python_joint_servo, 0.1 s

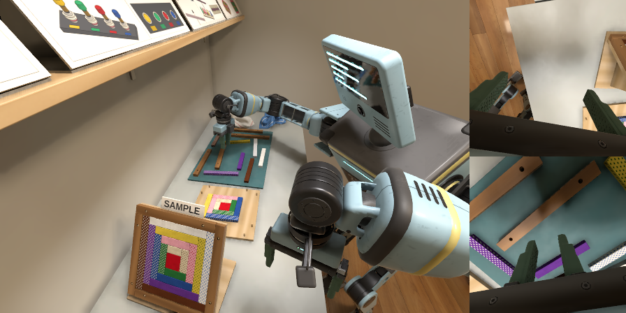R joints 125 81 -75 95 -89 105 69, 461 -536 89, -1 -1 -100, -82 -57 2, 31. L joints 159 31 -106 77 -63 99 80, 580 209 226, 0 -1 -100, 60 -80 0, 110. Torso joints 258. Base. Camera 779 404 666, -30 -78 -55, -92 38 -3
right.servo_j([2.181, 1.420, -1.303, 1.665, -1.560, 1.832, 1.207])
right.gripper.move(0.031)
left.servo_j([2.781, 0.543, -1.845, 1.335, -1.095, 1.726, 1.404])
left.gripper.move(0.110)
torso.move(0.258)
base.move(0.000, 0.000, 0.000)

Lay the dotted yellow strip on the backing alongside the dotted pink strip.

right.servo_j([2.156, 1.534, -1.285, 1.629, -1.573, 1.820, 0.811])
